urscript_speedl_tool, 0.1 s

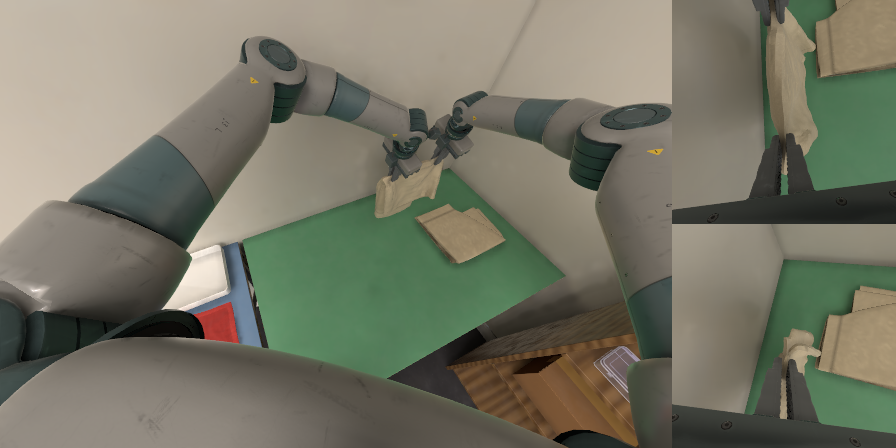R 371 559 686, 7 93 36, 48 29 -83, 8. L 200 561 602, 7 93 36, 48 29 -83, 8. Base. Head 14 54. Camera 869, 0 82 58, 100 0 0

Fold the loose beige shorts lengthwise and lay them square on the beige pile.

speedl(in_tool([-0.063, -0.006, -0.023, 0.00, 0.00, 0.00]), a=5) # right
rq_move(245) # right
speedl(in_tool([-0.053, 0.002, -0.015, 0.00, 0.00, 0.00]), a=5) # left
rq_move(238) # left
set_base([0.046, -0.041, 0.00])
set_head([0.00, 0.00])
